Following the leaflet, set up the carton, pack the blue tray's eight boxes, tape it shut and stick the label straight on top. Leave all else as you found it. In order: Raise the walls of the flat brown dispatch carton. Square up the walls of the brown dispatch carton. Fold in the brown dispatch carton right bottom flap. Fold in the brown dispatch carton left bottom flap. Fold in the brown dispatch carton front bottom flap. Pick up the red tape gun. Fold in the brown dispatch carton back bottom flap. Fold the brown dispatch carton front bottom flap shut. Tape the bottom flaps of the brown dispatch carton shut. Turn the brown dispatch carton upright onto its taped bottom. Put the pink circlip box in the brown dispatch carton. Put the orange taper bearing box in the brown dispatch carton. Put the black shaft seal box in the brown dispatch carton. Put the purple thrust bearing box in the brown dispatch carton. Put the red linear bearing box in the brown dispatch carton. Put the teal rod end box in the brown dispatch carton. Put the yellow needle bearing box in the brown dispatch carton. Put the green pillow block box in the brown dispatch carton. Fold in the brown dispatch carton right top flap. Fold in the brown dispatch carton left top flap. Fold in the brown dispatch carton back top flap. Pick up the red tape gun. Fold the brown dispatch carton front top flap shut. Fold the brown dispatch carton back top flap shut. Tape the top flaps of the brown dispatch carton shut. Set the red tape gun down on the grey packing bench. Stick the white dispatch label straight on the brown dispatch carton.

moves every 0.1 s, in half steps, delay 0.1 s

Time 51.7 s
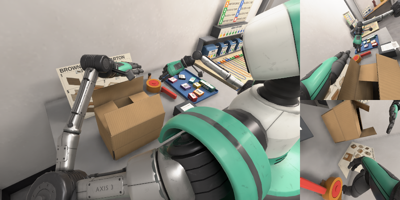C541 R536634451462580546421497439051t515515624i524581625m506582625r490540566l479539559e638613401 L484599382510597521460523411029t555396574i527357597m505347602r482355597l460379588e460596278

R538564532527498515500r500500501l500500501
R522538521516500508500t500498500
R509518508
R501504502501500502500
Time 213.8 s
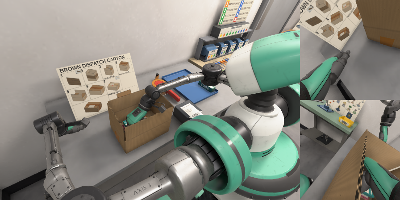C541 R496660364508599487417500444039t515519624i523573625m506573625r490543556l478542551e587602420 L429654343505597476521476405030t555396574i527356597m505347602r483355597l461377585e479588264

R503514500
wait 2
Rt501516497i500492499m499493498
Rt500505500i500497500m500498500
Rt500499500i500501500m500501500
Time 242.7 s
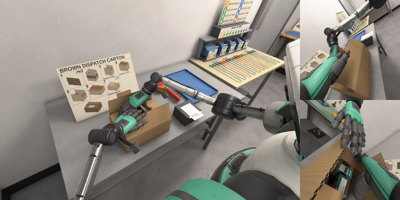C541 R493649386495600498417495444096t515463606i521630607m503630608r488631604l469625583e588608367 L492641351511596525459527413031t555396574i533354593m505347602r483355597l461377585e468614238

R501404502m501500500 Li492505506
R505390503t500499500m500501499 Li491505506
R520396512t501499499m499502499 L492510506494496502500i491504505
R542416531m499501499 L486520514490496503500i490506507
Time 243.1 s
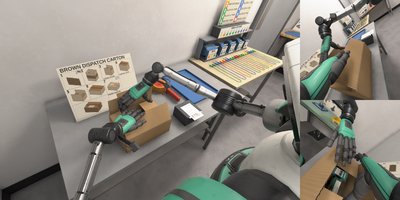C541 R494633386495600498417495444096t514465607i521630607m505629609r488631604l469625583e589603371 L491643353510596524459526413031t555396574i530354593m505347602r483355597l461377585e468615239

R563434547 L481528518485496504500i491507508
R576446555 L482534516484496505500
R563460545 L484534512482496506500
R532482521 L486534508483496508500i495508509
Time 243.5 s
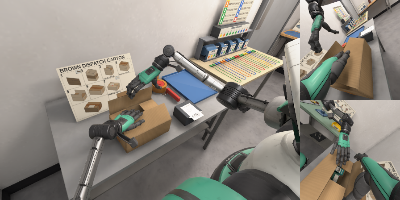C541 R508617396495600498417495444096t516464606i521630607m504630608r488631604l469625583e597598376 L488648356508598517459519411031t555396574i524354593m505347602r483355597l461377585e468616246

R505496503 L488536504483498508500i496509509
L491538502484498505500i497509510
L496514498491498502500i497510510
L501468492504498499500i498509509
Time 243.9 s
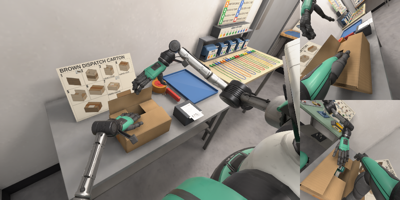C541 R510615397495600497417495444096t516464606i521630607m504630608r488631604l469625583e598598377 L486653357504600509459510409030t555396574i522356595m505347602r483355597l461377585e469617249

L506436485516498495500
L514430479521498491500
L510426477517500492500i500503503
L497412480i501501501
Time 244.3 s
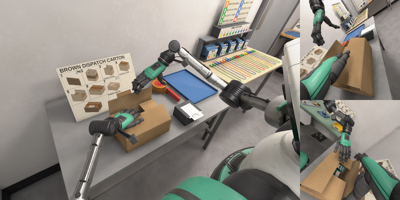C541 R510615397495600497417495444096t516464606i521630607m504630608r488631604l469625583e598598377 L488643355507598518460520410026t555396574i521363603m505347602r483355597l461377585e467615244

L478406479502500499500i505496496
L458412469i505493493
L458436469
L476468483i502496496
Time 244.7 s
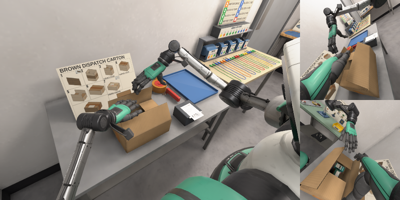C541 R510615397495600497417495444096t516464606i521630607m504630608r488631604l469625583e598598377 L484625350509597522460524411028t555396574i525360601m505347602r483355597l461377585e463608240

L493492495
hold
hold
hold
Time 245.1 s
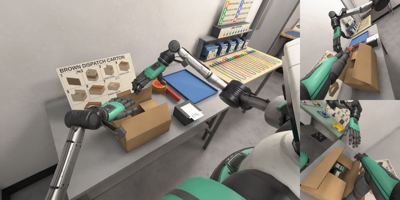C541 R510615397495600497417495444096t516464606i521630607m504630608r488631604l469625583e598598377 L481621348509597522460524411030t555396574i527356596m505347602r483355597l461377585e462606238

hold
Rt500502502i501497503m500499501r500498501
Rt500508508i502490510m501494506r499481507l501492508
Rt501515513i502486513m502486512r500435504l503462522
Rt498519513i502481513m502485512r502419477l507427508
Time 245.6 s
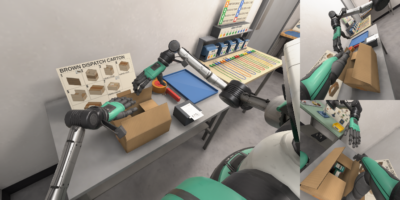C541 R510615397495600497417495444096t516469612i522624614m505627612r487617610l470620589e598598377 L481621348509597522460523411030t555396574i527356596m505347602r483355597l461377585e462606238

Rt500516509m501482511r503437454l509426471
Rt500510504i500490504r503474460l506457458
Rm500493503l503488472
Rl501499492
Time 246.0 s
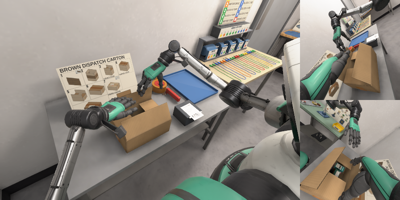C541 R510615397495600497417495444096t515487623i524606624m506607625r490541569l478539567e598598377 L481621348509597522460523411030t555396574i527356596m505347602r483355597l461377585e462606238

Rr500500498l500500498
Rr500500499l500500498
Rl500500498
hold
Rl500500498
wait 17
R533470520513502507500t499509502i500491502m500496500
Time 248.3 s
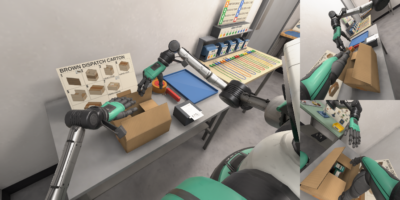C541 R510615397495600497417495444096t516488623i523606624m506606625r490540566l478539560e598598377 L481621348509597522460523411030t555396574i527356596m505347602r483355597l461377585e462606238

R566446542528504516500t499515502i500486502m500491500e578494518
R591456558537506522500t500515501i500485501m500488500
R599488562540506522500t500511500i500489500m500488500
R599522562542504521500t500509500i500490500m500488500
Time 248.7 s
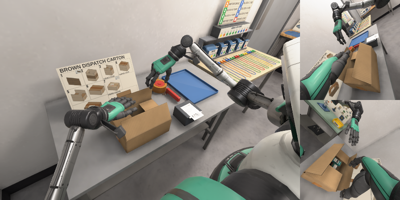C541 R521608405486598514416496445078t515502625i523592626m506598625r490540566l478539560e611598379 L481621348509597522460524411030t555396574i527356596m505347602r483355597l461377585e462606238

R594544561542504521500t500505500i500496500m500488500
R586562557539504520500t500505500i500496500m500495500
R580574554535504518500t500499500i500501500
R574586549531504516500t500506499i500496499m500498499r500500499l501500499
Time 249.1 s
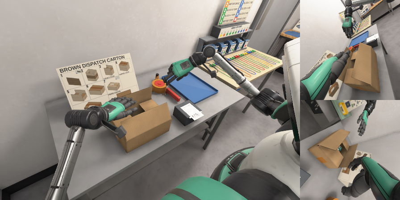C541 R540615419473586543415499448059t515510625i523584626m506584625r490540566l478539560e637604372 L481621348509597522460524411030t555396574i527356596m505347602r483355597l461377585e462606238

R569592545530504515500t500500499i500499500m500498500r499500500
R559598540527504515500t500506500i500497500m500496500r500500499
R551600536524504511500t500499500i500501500m500499500r500500501
R535584526516502508500
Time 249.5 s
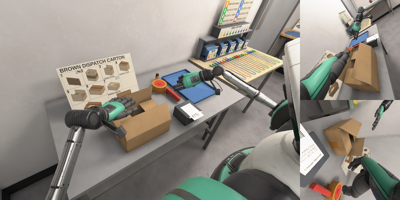C541 R554634429465571561413499450054t515513624i523581626m506582625r490540566l479539560e653609360 L481621348509597522460524411030t555396574i527356596m505347602r483355597l461377585e462606238

R521558514511502504500
R509530505
hold
R500500500
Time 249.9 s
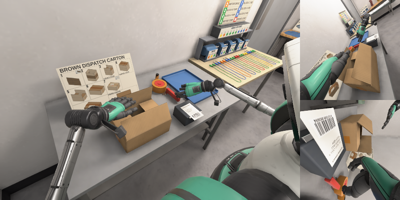C541 R560647433463564567412500452055t515512624i523582625m506582625r490540566l479539560e655613354 L481621348509597522460523411030t555396574i527356596m505347602r483355597l461377585e462606238

hold
hold
B505499500
B514497500
B524495500
